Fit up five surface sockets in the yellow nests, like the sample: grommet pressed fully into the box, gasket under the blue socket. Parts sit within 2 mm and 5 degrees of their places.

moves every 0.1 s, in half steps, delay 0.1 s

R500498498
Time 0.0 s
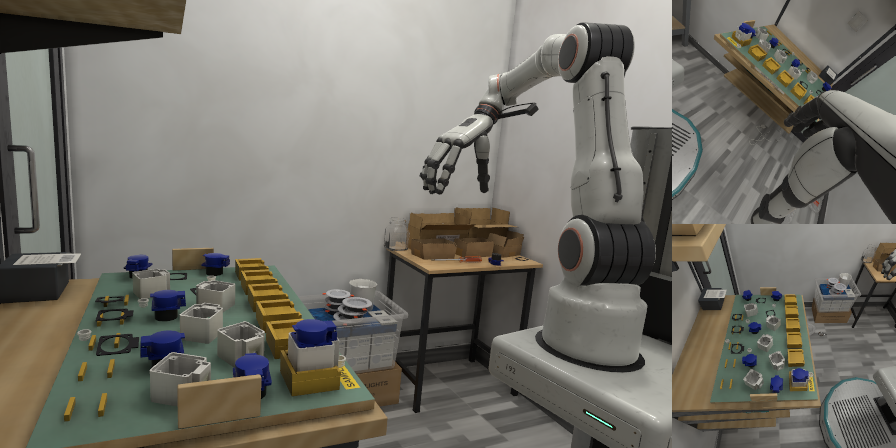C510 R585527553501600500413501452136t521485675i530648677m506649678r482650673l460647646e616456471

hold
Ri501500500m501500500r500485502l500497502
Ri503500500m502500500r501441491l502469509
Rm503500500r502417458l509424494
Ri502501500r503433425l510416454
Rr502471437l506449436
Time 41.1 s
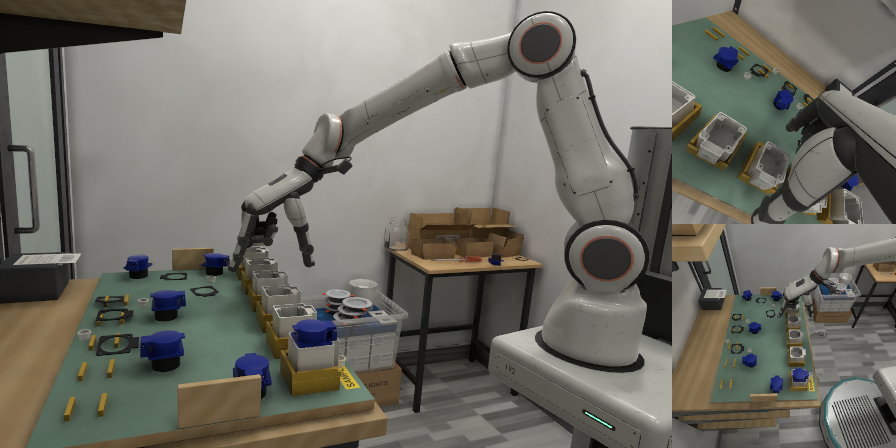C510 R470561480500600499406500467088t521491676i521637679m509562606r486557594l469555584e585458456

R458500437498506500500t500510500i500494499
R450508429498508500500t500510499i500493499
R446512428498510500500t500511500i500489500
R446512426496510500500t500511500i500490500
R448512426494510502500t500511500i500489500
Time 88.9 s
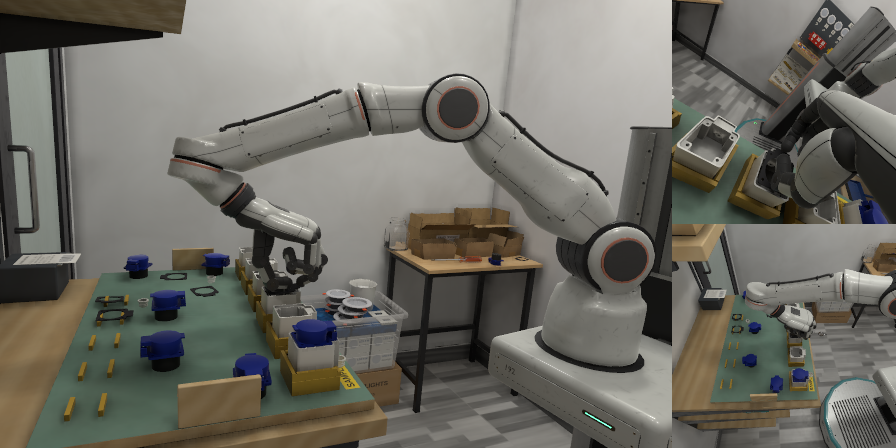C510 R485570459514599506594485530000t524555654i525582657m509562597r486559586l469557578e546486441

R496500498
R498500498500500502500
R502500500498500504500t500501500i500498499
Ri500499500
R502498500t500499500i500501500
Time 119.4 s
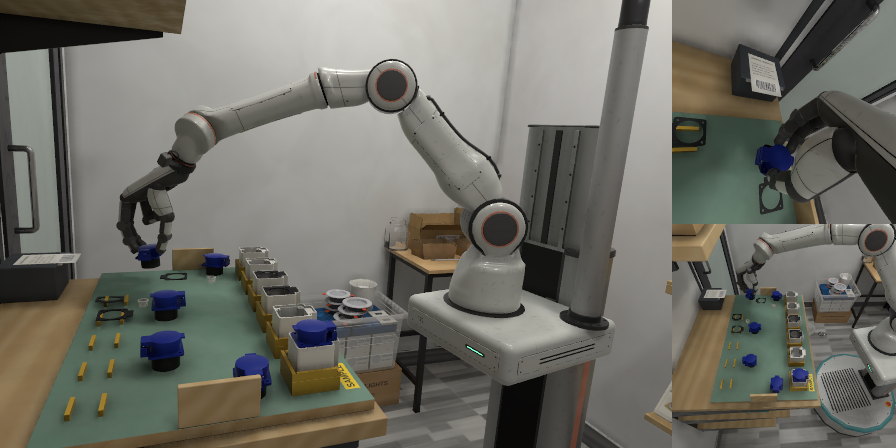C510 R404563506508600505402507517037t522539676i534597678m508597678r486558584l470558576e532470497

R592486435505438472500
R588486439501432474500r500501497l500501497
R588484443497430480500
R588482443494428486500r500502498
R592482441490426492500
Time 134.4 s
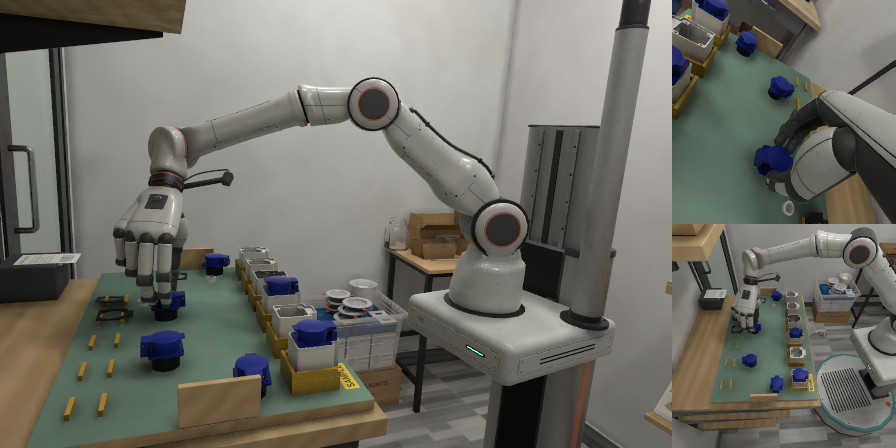C510 R425573459499600501504501400038t522537676i534598678m509596678r486557592l470556583e519483492

Rt501517496i499492498m500493497r500500496l501501496
Rm500492497r500500496l501501496
Rr500500496
Rr500501496l500501497
Rr500501496l500501497
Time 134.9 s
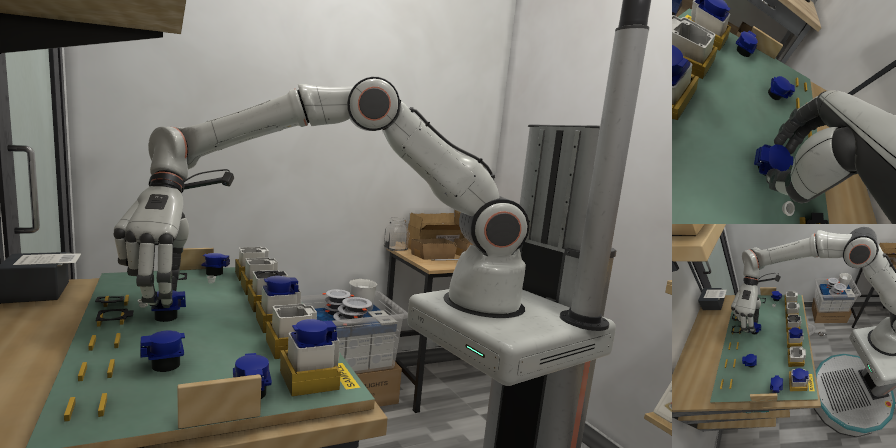C510 R425573459499600501504501400038t522538676i534597678m509596677r486557586l470557577e519483492

R504486500
R504464502r499501496l500501497
R520444509498500504500
R551434524496500508500
R577440536496500512500r500502499l500501499
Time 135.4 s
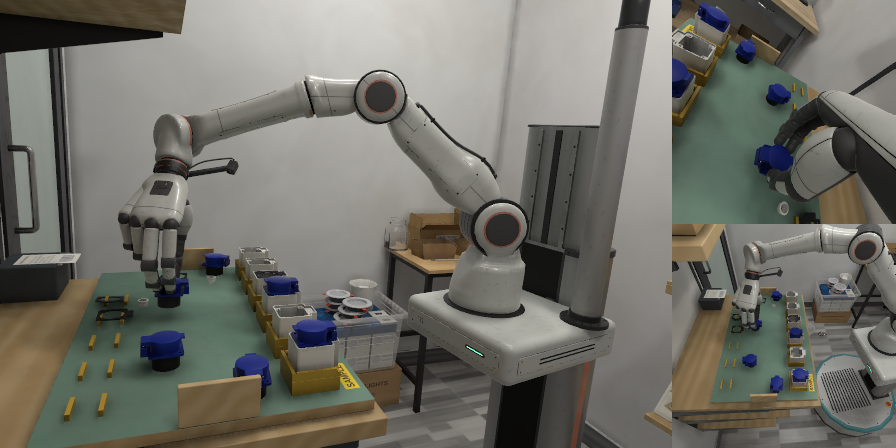C510 R428565460497600500504500400038t522538676i534597678m509596677r486558581l469559573e522479493

R593458545494500516500t501519495i499491498r500502499
R606474551494500516500t502521495i499490498m500491497r500502499
R610478553494500516500r499502499
R610478551494500514500
R612480553494500512500
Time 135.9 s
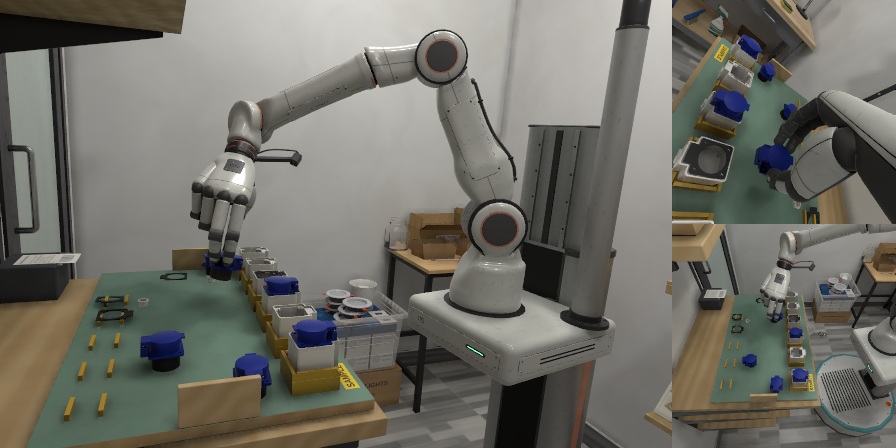C510 R453556473480598494504495400037t522538676i534598678m509596677r485561579l469560572e552459497

R599486547496498510500
R575500536498498506500
R547510523
R522508511
hold
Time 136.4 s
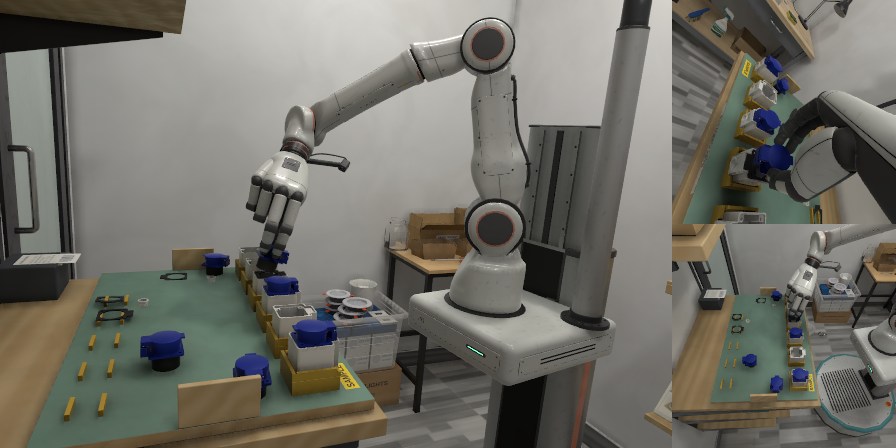C510 R473555482472596491505492400037t522538676i534598678m509596677r485561579l469560572e574452496

R500500500500500498500
R500500500
hold
hold
hold
R500502502500498498500
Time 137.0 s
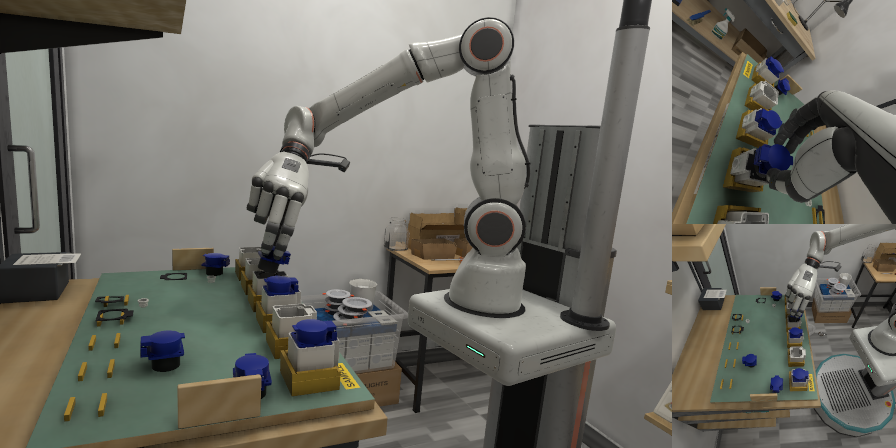C510 R473555482473596491505492400037t522538676i534598678m509596677r485561579l469560572e574452496

R498508502502496498500
R498510502500496498500
R500508502
R502506502
R504506502
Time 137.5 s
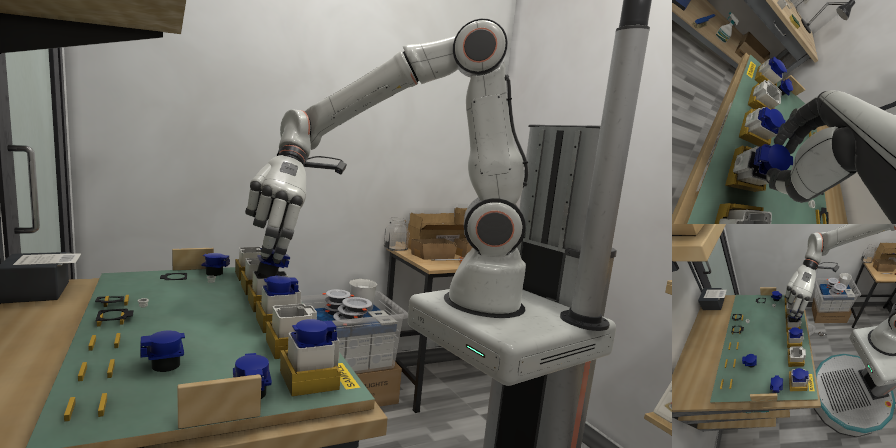C510 R473557483475596490507492401037t522538676i534598678m509596677r485561579l469560572e571453497

R502506500504500494500
R498504498506500486500
R490502496507500478500
R486502494509500474500
R486504494509500474500
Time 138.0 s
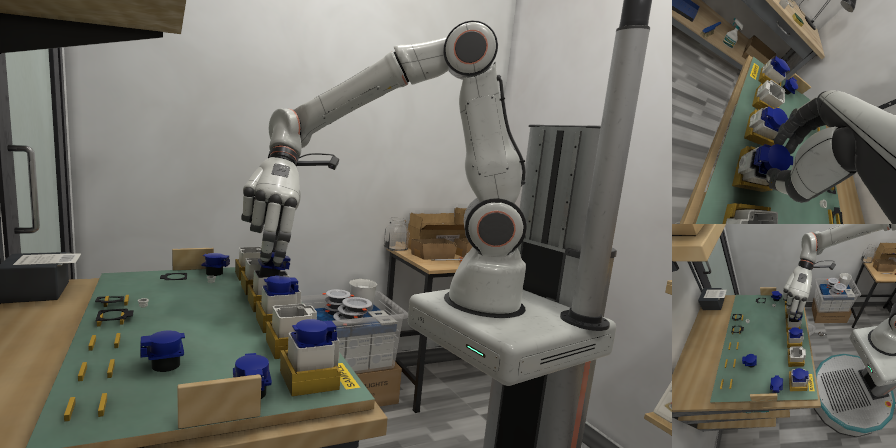C510 R472558483487599495506496400037t522538676i534598678m509596677r485561579l469560572e566454498

R486504494509500476500
R488504494509500476500
R488504494507500480500i498489497
R492502496
R498502500498500502500
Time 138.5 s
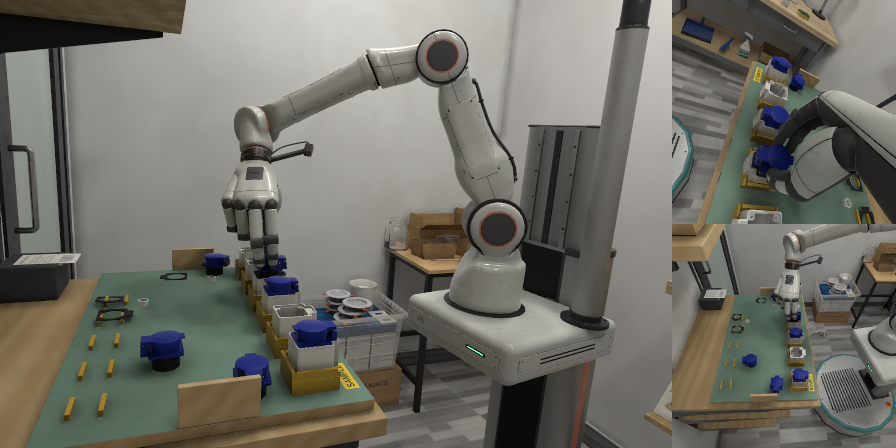C510 R469560482508600503506503400037t522538676i534597678m509596677r485561579l469560572e553458498

R506506502496500510500
R508508502496500512500
R506510502496500510500
R500498500500500498500
R500496500502500496500
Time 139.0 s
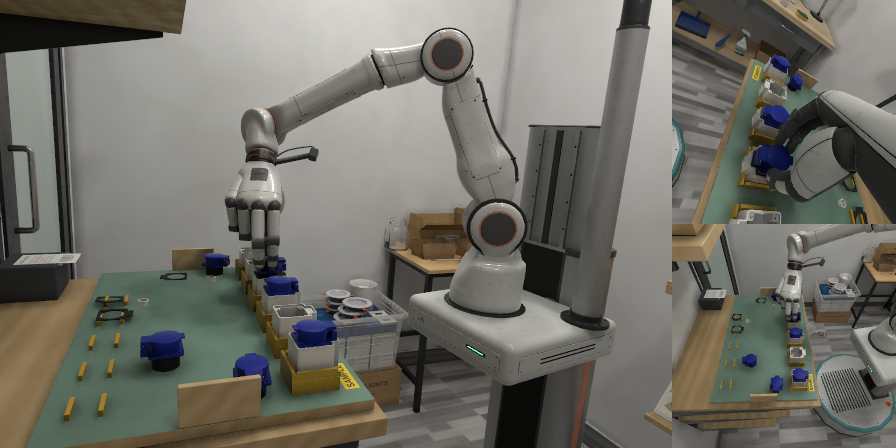C510 R470561482504600501506501400037t522538677i534597677m509596677r485561579l469560572e554458498

hold
hold
hold
hold
R504498500498500502500
R508496502496498508500
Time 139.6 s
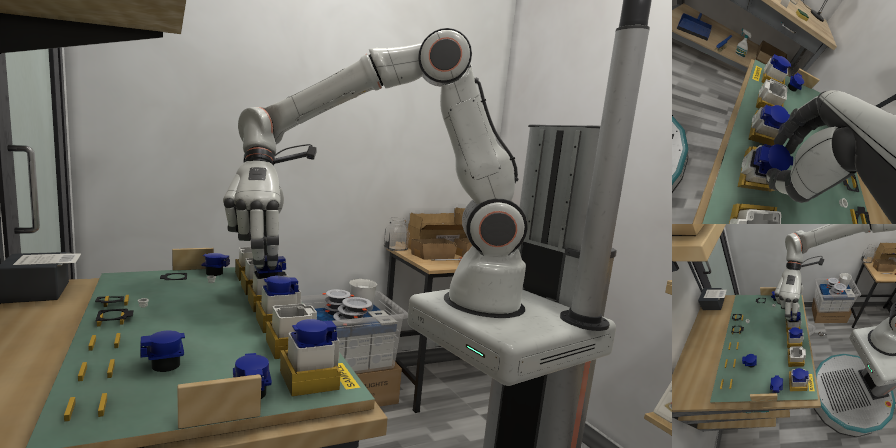C510 R470560482503600501506501400037t522538677i534597677m509596677r485561579l469560572e554457498

R512494504494498512500
R508496502498500502500
R496502500504500486500
R488508496507498476500
R488506496506500484500
